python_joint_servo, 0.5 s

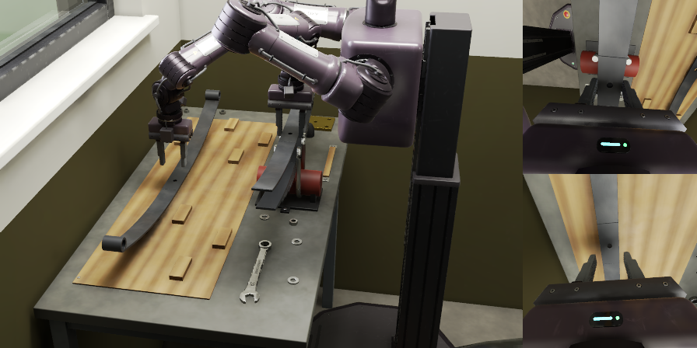R joints 102 -6 -128 54 -63 32 64, 591 -2 82, 0 0 -100, -100 -1 0, 50. L joints 121 12 -96 131 -71 22 122, 266 -4 198, 0 0 -100, 100 0 0, 45. Torso joints 692. Base. Camera 17 1663 988, 17 -86 -48, -98 -19 -1
right.servo_j([1.780, -0.108, -2.239, 0.951, -1.095, 0.554, 1.119])
right.gripper.move(0.050)
left.servo_j([2.106, 0.211, -1.669, 2.290, -1.231, 0.392, 2.121])
left.gripper.move(0.045)
torso.move(0.692)
base.move(0.000, 0.000, 0.000)

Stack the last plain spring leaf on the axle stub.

right.servo_j([1.780, -0.106, -2.238, 0.954, -1.094, 0.551, 1.120])
left.servo_j([2.074, 0.156, -1.726, 2.272, -1.218, 0.334, 2.131])
left.gripper.move(0.035)
